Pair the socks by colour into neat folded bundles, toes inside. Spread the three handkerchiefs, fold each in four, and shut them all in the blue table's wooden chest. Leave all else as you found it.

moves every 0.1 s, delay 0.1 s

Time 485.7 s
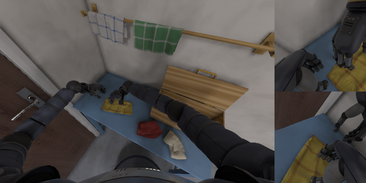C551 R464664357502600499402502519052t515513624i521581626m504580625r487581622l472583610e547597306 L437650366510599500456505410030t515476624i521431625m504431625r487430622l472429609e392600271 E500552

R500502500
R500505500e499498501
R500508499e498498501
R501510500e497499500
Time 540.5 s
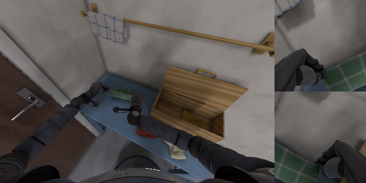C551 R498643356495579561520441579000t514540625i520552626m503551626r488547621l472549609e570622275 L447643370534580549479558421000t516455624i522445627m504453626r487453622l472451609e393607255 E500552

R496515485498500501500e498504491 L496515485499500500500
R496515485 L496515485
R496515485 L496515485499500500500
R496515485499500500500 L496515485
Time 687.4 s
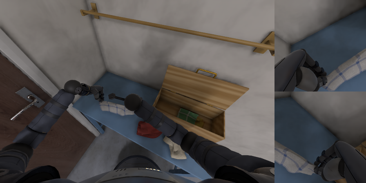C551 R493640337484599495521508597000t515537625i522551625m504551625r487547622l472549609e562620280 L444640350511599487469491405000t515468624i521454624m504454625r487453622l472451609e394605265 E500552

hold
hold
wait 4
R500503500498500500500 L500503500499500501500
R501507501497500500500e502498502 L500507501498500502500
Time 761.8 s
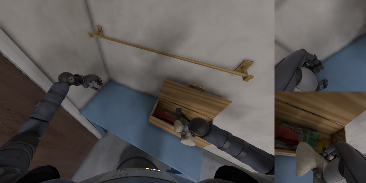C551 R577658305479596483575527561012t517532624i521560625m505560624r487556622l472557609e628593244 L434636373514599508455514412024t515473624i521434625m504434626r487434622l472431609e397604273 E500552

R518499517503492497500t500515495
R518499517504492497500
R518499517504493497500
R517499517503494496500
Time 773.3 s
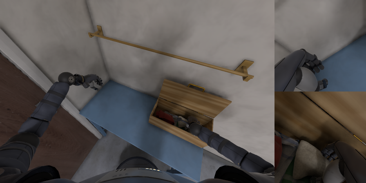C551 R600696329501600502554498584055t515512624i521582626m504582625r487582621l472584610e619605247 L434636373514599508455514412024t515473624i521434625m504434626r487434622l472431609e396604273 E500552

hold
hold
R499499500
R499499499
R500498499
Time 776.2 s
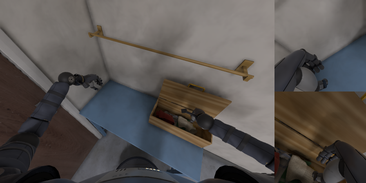C551 R597666329502600502554497584026t515525624i521566626m504567625r487567622l472569609e630591246 L434636373514599508455514412024t515473624i521434625m504434626r487434622l472431609e396604273 E500552

R497504503t500505499i500496499m500498500r500499500
R497504502t500501500i500499499
R498504502500499500500t500505499i500497499m500498499
R498505502t500500501i500502500m499500500
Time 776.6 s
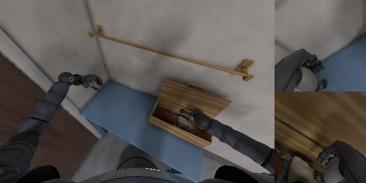C551 R596668330502600503553497585021t515528624i521563625m504565625r487566621l472568609e629593247 L434636373514599508455514412024t515473624i521434625m504434626r487434622l472431609e396604273 E500552

R498505503
R498505503501500500500m500501501
R498504502
R498505501500500499500
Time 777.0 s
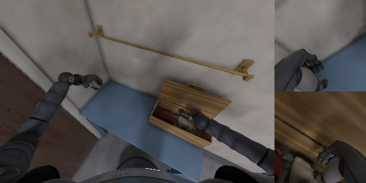C551 R595670331502600504553496585022t515528625i521565625m504566626r487566621l472568609e627595247 L434636373514599508455514412024t515473624i521434625m504434626r487434622l472431609e396604273 E500552

R498505502
R498505502
R499504502
R499504502501499500500
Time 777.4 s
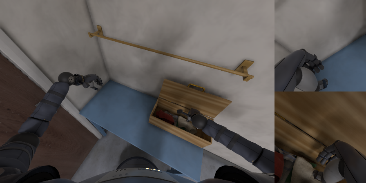C551 R594672332503600503553496585022t515528625i521565625m504566626r487566621l472568609e626597248 L434636373514599508455514412024t515473624i521434625m504434626r487434622l472431609e396604273 E500552

R499505502
R499505502
R499505502
R499505501
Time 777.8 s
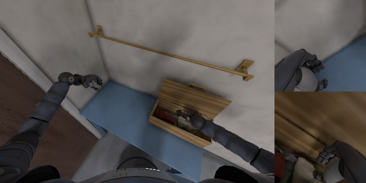C551 R594675333503600504552495585022t515528625i521565625m504566626r487566621l472568609e624599248 L434636373514599508455514412024t515473624i521434625m504434626r487434622l472431609e396604273 E500552

R499505501
R499505501
R499505501
R499505501
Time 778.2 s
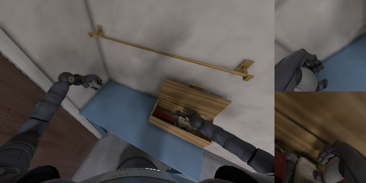C551 R594677333503600504552495585022t515528625i521565625m504566626r487566621l472568609e623600248 L434636373514599508455514412024t515473624i521434625m504434626r487434622l472431609e396604273 E500552

R499506501
R500506501
R500505500
R500505500
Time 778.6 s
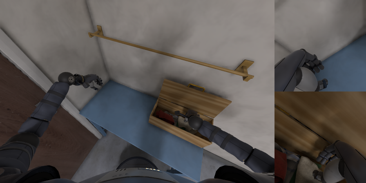C551 R593679334503600504552495585022t515528625i521565625m504566626r487566621l472568609e622602249 L434636373514599508455514412024t515473624i521434625m504434626r487434622l472431609e396604273 E500552

R500506500
R499506501
R499505501
R500505501e499500503
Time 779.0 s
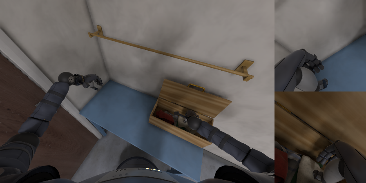C551 R593682334503600504552495585022t515528625i521565625m504566626r487566621l472568609e620603249 L434636373514599508455514412024t515473624i521434625m504434626r487434622l472431609e396604273 E500552

R500505500
R500505500
R500506500
R500506500
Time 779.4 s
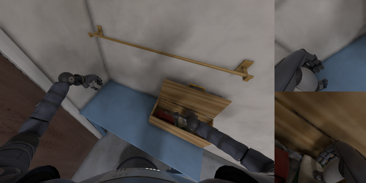C551 R593685334503600504552495585022t515528625i521565625m504566626r487566621l472568609e620604249 L434636373514599508455514412024t515473624i521434625m504434626r487434622l472431609e396604273 E500552

R500505500
R499505500
R499506500
R500506500
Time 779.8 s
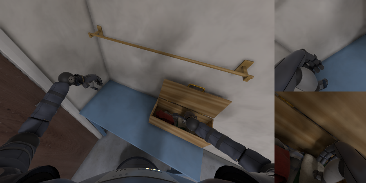C551 R593687334503600504552495585022t515528625i521565625m504566626r487566621l472568609e618605250 L434636373514599508455514412024t515473624i521434625m504434626r487434622l472431609e397604273 E500552

R501505500
R500505500
R500505500
R500505500
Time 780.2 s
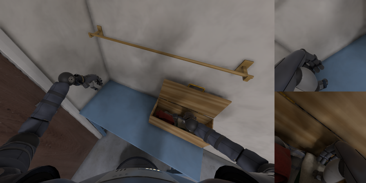C551 R593690334503600504552495585022t515528625i521565625m504566626r487566621l472568609e617606250 L434636373514599508455514412024t515473624i521434625m504434626r487434622l472431609e397604273 E500552

R500505500
R500506500
R500506500
R500505500
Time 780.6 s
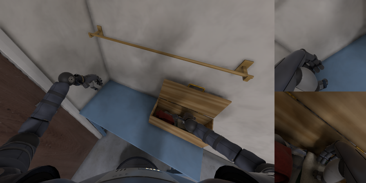C551 R593692334503600504552495585022t515528625i521565625m504566626r487566621l472568609e616607250 L434636373514599508455514412024t515473624i521434625m504434626r487434622l472431609e397604273 E500552

R500505500
R500506500
R500506500t500500499
R500505500
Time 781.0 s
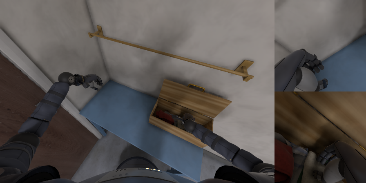C551 R593695334503600504552495585022t515529624i521565625m504566626r487566621l472568609e615608250 L434636374514599508455514412024t515473624i521434625m504434626r487434622l472431609e397604273 E500552

hold
R500502500
Rm500500499
Rm500499499r500497500l500497500
Rt501504499i500498499m500498499r500494500l500494500
Rt501508498i500496499m500497499
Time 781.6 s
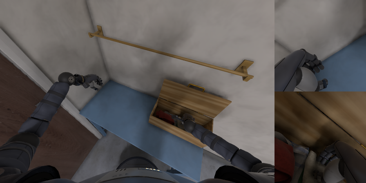C551 R593695335503600504552495585021t515529624i521565625m504565625r487564622l472566609e615609250 L434636374514599509455514412024t515473624i521434625m504434626r487434622l472431609e397604273 E500552

Rt501511498i500494499m500496500
Rt501509498m500497500
R501501500t501505499r500499500
R501502500t500501500m500498500r500497500l500498500
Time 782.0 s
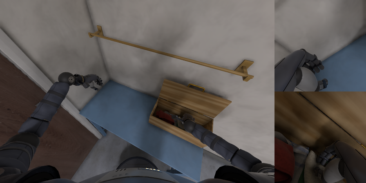C551 R593695334503600504552495585008t516538622i521560624m504562625r487560622l472562609e614609250 L434636373514599508455514412024t515473624i521434625m504434626r487434622l472431609e397604273 E500552

Rt500498501i500501500m500499500
Rt499497501
Rt499497501i500501501r500498500l500499500
Rt499496501i500501501
hold
Rl500499500
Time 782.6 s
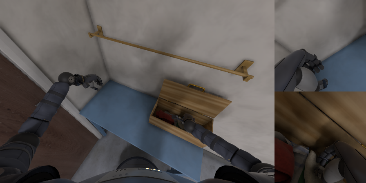C551 R593696335503600504552495585012t515534623i521561625m504561625r487557622l472559609e614609250 L434636374514599508455514412024t515473624i521434625m504434626r487434622l472431609e397604273 E500552

Rt500497501
hold
Rt500497501
Rt500497501i500501500
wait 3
R500495500i500501501
R500489500t500496501i500503501m500503501r500504500l500504500
R501484500t500494501i500506501m500506501r500509500l500508500
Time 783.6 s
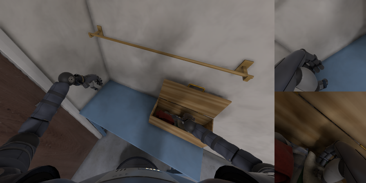C551 R593693335503600504552495585015t515532624i521562625m504561625r487558622l472559609e616608250 L434636373514599508455514412024t515473624i521434625m504434626r487434622l472431609e397604273 E500552

R500480500t500494500i500506500m500507500l500510500
R499478499m500505500r500508500l500508500
R499477499
R499477499499500500500t500499500l500502500
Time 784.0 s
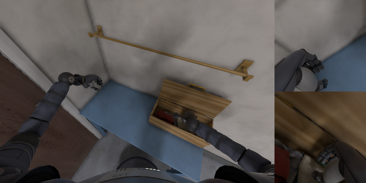C551 R593684334503600504552495585027t515526624i521568625m504568625r487568622l472570609e620604249 L434636373514599508455514412024t515473624i521434625m504434626r487434622l472431609e397604273 E500552

R498478499499499501500
R497478499
R497478499e509489503
R496478499499499500500
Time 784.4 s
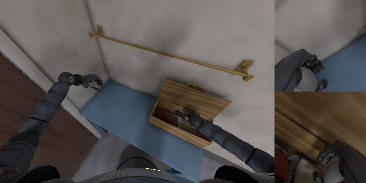C551 R592674334502600504551496586028t515525624i521568625m504568625r487569622l472570609e624599249 L434636373514599508455514412024t515473624i521434625m504434626r487434622l472431609e396604273 E500552

R495479499
R493480500500499500500
R492479500501499500500
R491479500501499500500
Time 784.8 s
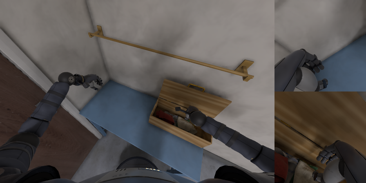C551 R589664334502600504550496587028t515525624i521568625m504568625r487569622l472570609e626596250 L434636373514599508455514412024t515473624i521434625m504434626r487434622l472431609e396604273 E500552

R490481500501498500500
R491485500
R493489500500499499500
hold
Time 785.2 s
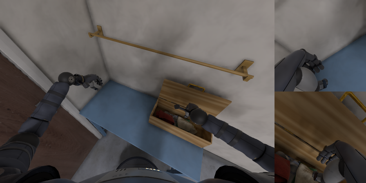C551 R585657334503600505548495587028t515525624i521568625m504568625r487569622l472570609e626596251 L434636374514599508455514412024t515473624i521434625m504434626r487434622l472431609e396604273 E500552

R499499499
hold
R500500500
hold
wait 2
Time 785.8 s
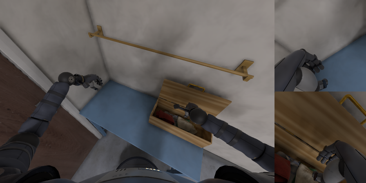C551 R585657334503600505548495588028t515525624i521568625m504568625r487569622l472570609e626596251 L434636373514599508455514412024t515473624i521434625m504434626r487434622l472431609e397604273 E500552

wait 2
R495502503t500502500i500499500m500499500r500496500l500496500
R489504505499500501500t500506499i500496499m500498499
R485507507498500501500t500501500i500499500m500499500
R482510509498499501500t500505499i500497499m500498499
